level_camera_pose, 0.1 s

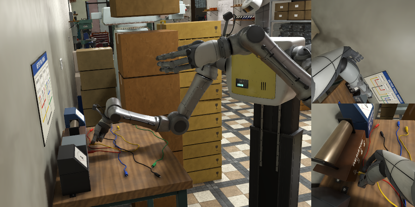R -365 618 1522, -46 75 -48, -22 42 88, 0, tips 18 39 122, 19 62 123, 7 48 70, -11 46 62. L 43 116 1000, -81 8 59, 56 -24 79, 104, tips 9 10 133, 25 -112 135, 7 -113 135, -11 -113 131. Base. Camera 656, -2 27 96, 100 6 0
R409654630454575452478542588000t500500500i500500500m500500500r500500500 L511529500419508559556476579104t500500500i500500500m500500500r500500500 B500500500

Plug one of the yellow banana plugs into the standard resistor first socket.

R409654631t500508497i501492496
